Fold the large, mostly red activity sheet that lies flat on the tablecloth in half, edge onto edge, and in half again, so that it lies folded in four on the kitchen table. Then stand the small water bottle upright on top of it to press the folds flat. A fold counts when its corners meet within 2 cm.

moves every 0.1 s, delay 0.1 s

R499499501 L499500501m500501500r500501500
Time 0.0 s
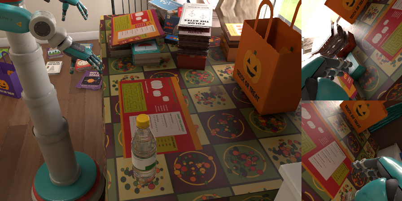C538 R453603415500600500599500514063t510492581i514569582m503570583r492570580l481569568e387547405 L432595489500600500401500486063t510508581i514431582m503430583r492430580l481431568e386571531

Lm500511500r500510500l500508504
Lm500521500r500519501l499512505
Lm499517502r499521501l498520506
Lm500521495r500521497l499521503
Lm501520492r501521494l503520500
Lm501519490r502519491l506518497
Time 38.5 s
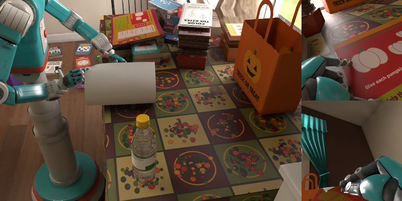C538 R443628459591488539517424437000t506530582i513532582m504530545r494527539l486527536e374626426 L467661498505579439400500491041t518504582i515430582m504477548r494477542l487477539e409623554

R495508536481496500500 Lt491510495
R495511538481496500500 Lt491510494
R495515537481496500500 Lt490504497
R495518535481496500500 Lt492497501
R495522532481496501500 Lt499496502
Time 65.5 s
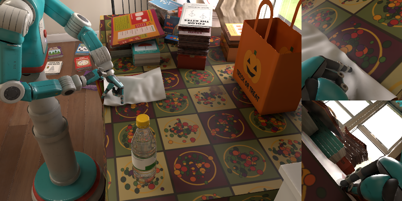C538 R451660489563565542557424531000t502534580i513533583m504531544r494527539l486527536e381633437 L464657449474584452404472502043t509509580i508436583m504477548r494477542l487477539e427613511

hold
Li514485494
Li514484493
Li514483493
Li515482492
Li515484492
Li515487493
Li511496498
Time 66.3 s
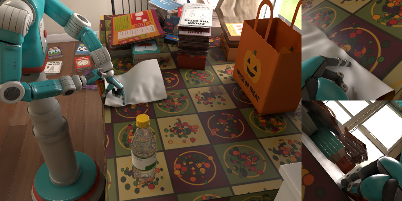C538 R451660489563565542557424531000t504533581i512535583m504531544r494527539l486527536e381633437 L464658449474584452404471503046t509509581i513429581m504477548r494477542l487477539e427613511

Li510503501
Li509510503
Li508511503
Li506511502
Li502502501
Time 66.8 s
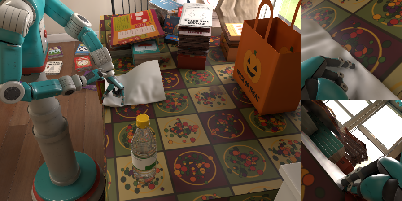C538 R451660489563565542557424531000t504533581i512535583m504531544r494527539l486527536e380633437 L464658449473584452404471503040t508509581i517442585m504477548r494477542l487477539e427613510

Li498491499
Li496486498
Li497486497
L499501501
hold
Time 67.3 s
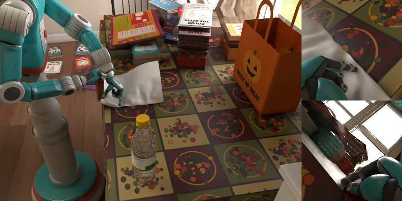C538 R451660489563565542557424531000t504533581i512536583m504531544r494527539l486527536e380633437 L463658448472583452404471504039t508509581i515442585m504477548r494477542l487477539e427613510

hold
hold
hold
hold
L497496501e503496503
L496489502e506493507
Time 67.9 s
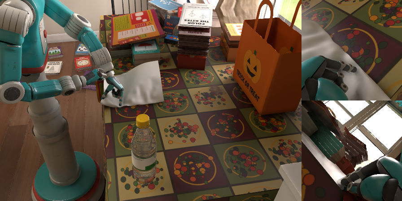C538 R451660489563565542557424531000t505534581i512536583m504531544r494527539l486527536e381633437 L463657448472583452405471504042t508509581i514437584m504477548r494477542l487477539e428612511

R498499502 L496481504e509490511
R498497502 L499475507e510489512
R499494501 L505475509503499497500
R499492500 L512478510507498494500
R498493500 L515485513508497492500
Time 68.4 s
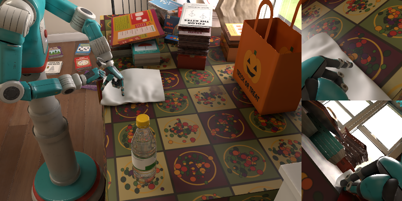C538 R451658490563565542558425531000t506532581i513533583m504530544r494527539l486527536e379633438 L466646451476587456403474501044t509509581i514432583m504477548r494477542l487477539e432606515

R498494501 L513492515507497493500
L507497511505498496500
hold
L499499501500500499500
hold
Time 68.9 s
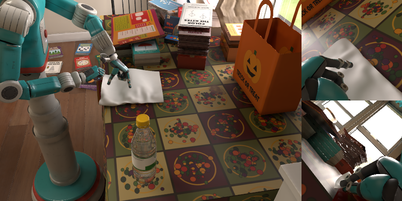C538 R450657490563565542558425531000t506532582i513533583m504530544r494527539l486527536e378633438 L470644455484591462402481497044t509509581i514432583m504477548r494477542l487477539e434604516

hold
hold
hold
hold
R499499501
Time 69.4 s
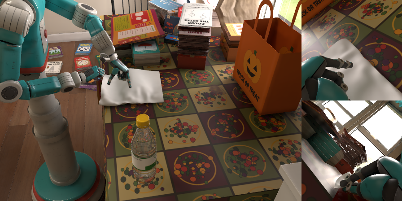C538 R450657490563565542558425531000t506532582i513533583m504530544r494527539l486527536e378633438 L470644455484591462402481497044t509509581i514432583m504477548r494477542l487477539e434605517

hold
hold
R499500501
hold
hold
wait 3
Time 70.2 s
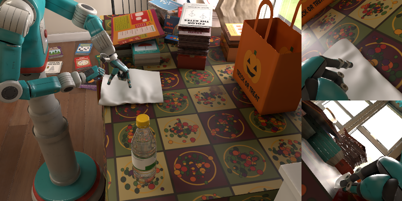C538 R450657490563565542558425531000t506532582i513533583m504530544r494527539l486527536e378633438 L470644455484591462402481497044t509509581i514432583m504477548r494477542l487477539e434605517

hold
R499498501t505505499i500494498
R499496500500500499500t504493502i499505501m500500501r500500501l500500501
R496494498501500497500t504480501i498518501m500498503r500500502l500499502
R491494495503500495500t504476500i497522500m500499503r500500503
R486495490506500491500t503480498i498519498m500499503l500500501e505494477
R482498485509500488500t501489499i499510499l500500501e508493473
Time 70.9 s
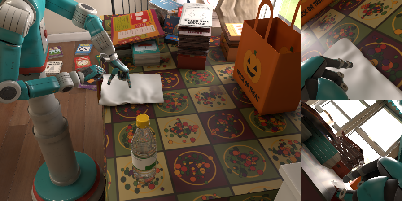C538 R448654488566560544553420529015t510514583i511549584m504529547r494527542l486526538e378631433 L470644455484591461402481497044t509509581i514432583m504477548r494477542l487477539e434605516

R480503481509500487500t500496500i499503500m500500502r500499502l500500502e509493477
R480506480509500487500
R485510484509500487500i500499500
R491514489508500488500
R495514495507500490500
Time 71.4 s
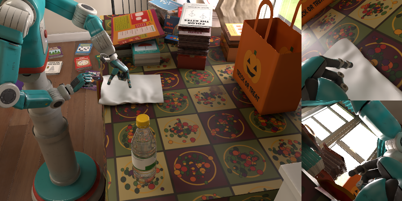C538 R440657479578535552533407515025t510507582i510554583m504529549r494526544l486526540e383630427 L470644455484591462402481497044t509509581i514432583m504477548r494477542l487477539e434605517

R498512499505500493500
R499508501
R500505501
hold
R499500500
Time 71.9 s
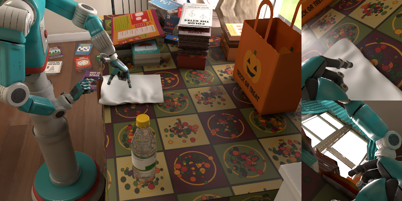C538 R439662478580526554525404509025t510507582i510554583m504529549r494526544l486526540e386633431 L470644455484591462402481497044t509509581i514432583m504477548r494477542l487477539e434605517

hold
hold
R505500505t500504500i500495500 L498504498499499497500t500498501
R511500510 L497508496498497494500
R514499512t500504500i500495500 L496509495497497493500t500499501
R512499511t500504500i500495500 L496509494496497493500t500501500
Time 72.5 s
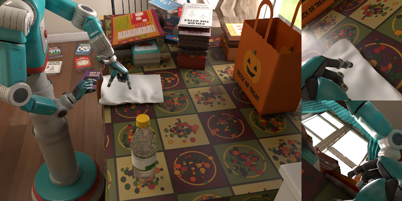C538 R443662481580526554525404509020t510510582i510550583m504529549r494526544l486526540e388634434 L470647454490591459401487495043t508507581i514432583m504477548r494477542l487477539e432607516

R507500507t500505500i500495500 L496510494496497493500
R504499503t499505500i500495500 L496510495497497493500
Ri500494500 L498510496497497494500
Rt499506500i500494500 L498508495497497494500
Ri500494500 L498505497498498496500
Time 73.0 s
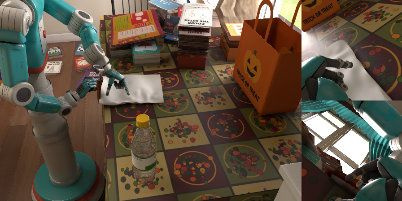C538 R444662482580527554526404510017t511509583i510543583m504529549r494526544l486526540e389634434 L468652450503588453401498490044t508508581i514432583m504477548r494477542l487477539e429612514

Ri501494500
Rt499508499i501494500
Ri501494499
Ri501494498
Ri501495498
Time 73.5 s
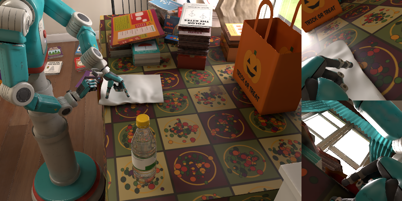C538 R444662482580527554526404510012t511510583i511534583m504529549r494526544l486526540e389634434 L468653450506588453401501489044t509508581i514432583m504477548r494477542l487477539e428613513

Ri500496499
hold
Ri500497499m500500499
Rt499513498i501493497m500500498r500500498l500500498
Ri501493497l501500498
Rt499514498i501493497m500500498
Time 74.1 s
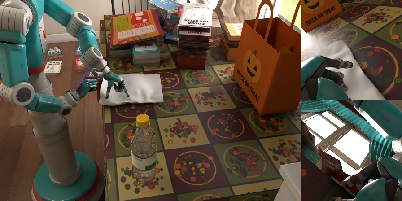C538 R444662482580527554526404510011t511509583i511532582m504529548r494526542l486526538e389634434 L468653450506588453401501489044t509508581i514432583m504477548r494477542l487477539e428613513

Rt499515498i501493497m500500498r500500498l501500498 L501500501
Rt500515498
Rm500500498r500500498
hold
Rm500500498r500501499
Rl500501499
hold
Rr499501499
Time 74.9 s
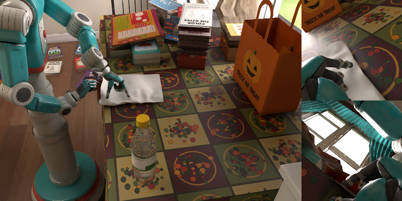C538 R444662482580527554526404510011t511510583i511533583m504529544r493528539l486527535e389634434 L468653450506588453401501489044t509508581i514432583m504477548r494477542l487477539e428612513

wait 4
R499499501i501493498
R496498500t499512498i500500499m500500502r500499502l501499501
R495498500t498507499i499507500m500500504l501499502
R496497500t498501500i499511501m500500505r500498503l500499502
R498494500t499499501i499511500l500499502
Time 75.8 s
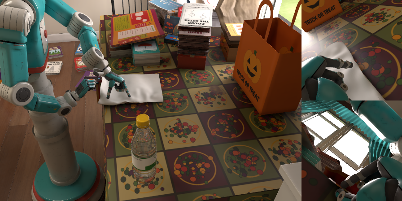C538 R443661482580526554525404510003t510520582i511537583m504529547r493526541l486526537e388634434 L469653450506588453401500489044t509508581i514432583m504477548r494477542l487477539e428612513

R499491500i499506500r500500501l500500501 L498499501
R500491501r500500501l500500501
R502492502l500500501
R504495502r500500501
R506497503t500503499l500500501
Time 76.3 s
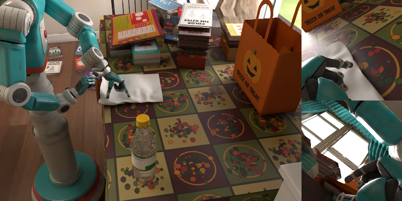C538 R444658482580526554525404510011t510515583i510542583m504529549r493526543l486525539e386633432 L468653450506588453401500489044t509508581i514432583m504477548r494477542l487477539e428613513

R506498503t500505499r500501501
R506499503t499507499
Rt499509498
Rt498510498
R505500503t498511498 L500500501
R501499502t498512498
R498498502t498513498
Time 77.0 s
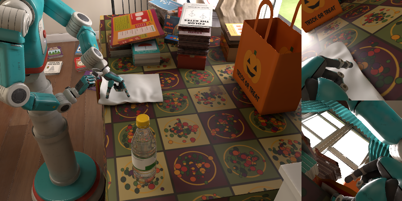C538 R444657482580527554526404510012t511514582i510542583m504529549r493527544l486526539e387633432 L468653450506588453401501489044t509508581i514432583m504477548r494477542l487477539e428613513

R497497501t499508499
R497496500t500498501
R500496500t501495501 L497498500
R504498502t501495501
hold
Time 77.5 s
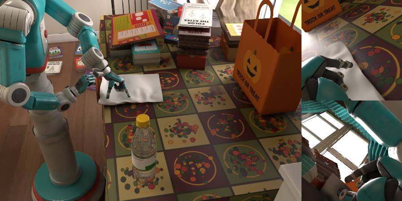C538 R445656483580526554525404510004t510521582i510542583m504529549r493527544l486526539e386633431 L469653450506588453401500489044t509508581i514432583m504477548r494477542l487477539e428613513

R501500501
hold
hold
R499501501t500505500i501496500
R499502501
R499503501t500506500i501495500
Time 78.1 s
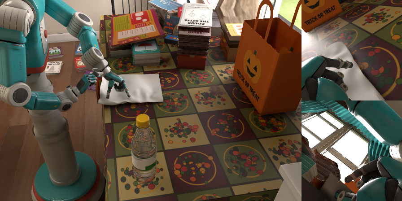C538 R445657483580526554525404510004t510521582i510541583m504529549r493527544l486526539e387633432 L469653450506588453401500489044t509508581i514432583m504477548r494477542l487477539e428613513

R499503500t500505500i500495500
R499502500t500505500i500496500 Lt500499500
R499502501t499505500i500495500
Rt500506499i501495499
Ri501494498 Lt500499501
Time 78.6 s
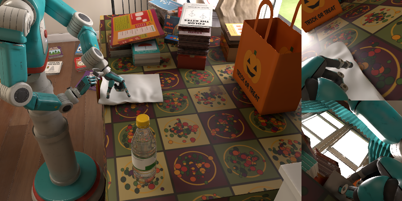C538 R445658483580526554525404510000t510527583i511536583m504529549r493527544l486526539e388633433 L469653450506588453401500489043t509507581i514432583m504477548r494477542l487477539e428613513

Rt500506499i501493498
Rt500505498
Rt501512496i502489496m500500498r500500498l500500499 Lt500502500
Rl501500498
hold
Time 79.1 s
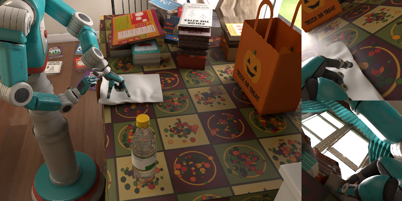C538 R445658483580526554525404510000t510527583i511534583m504529548r493527543l486526539e388633433 L469653450506588453401500489043t509508581i514432583m504477548r494477542l487477539e428613513

Rm500500498r500500498
Rl500500498 L498500501
Rm500500498r500500498 L497505500t500499500
Rm500500498 L495510500
Rr500501499l500501499 L496510501499499500500
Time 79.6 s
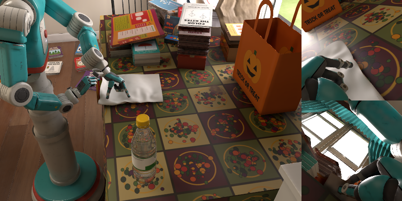C538 R445658483580526554525404510000t510527583i511534583m504529545r493526540l486526536e388633433 L468655450506588453401500489043t509508581i514432583m504477548r494477542l487477539e427614513

R499499502 L498508501t500498501
R499499504 L499506500499498499500
R498499505 L498505499498496499500t500499501
R498500505 L498503499498495500500t500501500
R498500506 L499502498498495500500
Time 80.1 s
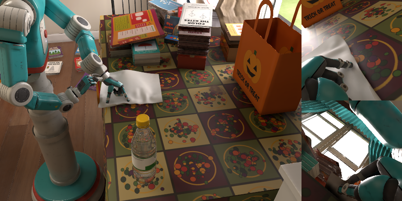C538 R445658484580526554525404510000t509527583i511533583m504529544r494527539l486527535e387634434 L468658449508587451401500484043t507508581i514432583m504477548r494477542l487477539e425616511

R498499507 L499503498498495499500t502501500
R498499507 L499503498498495499500
R498499506 L499502498498496499500
L498502498499497499500
Rt506510497i501491496
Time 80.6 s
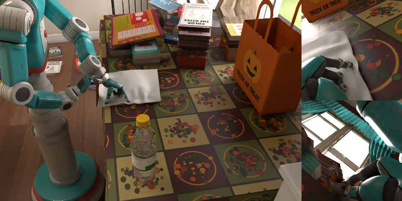C538 R445658486580526554525404509000t505528582i512532582m504529544r494527539l486527535e387634435 L468659448512585449403500477048t507512579i514432583m504477548r494477542l487477539e424616509

hold
hold
hold
hold
hold
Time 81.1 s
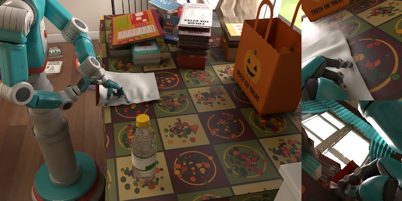C538 R445658487580526554525404509000t505529582i515529582m504529544r494527539l486527535e387634435 L468660448513585449403500476047t508512580i514432583m504477548r494477542l487477539e424616509

hold
hold
R498500502 L499502500
R498500503 L499505500500501500500
L499505500
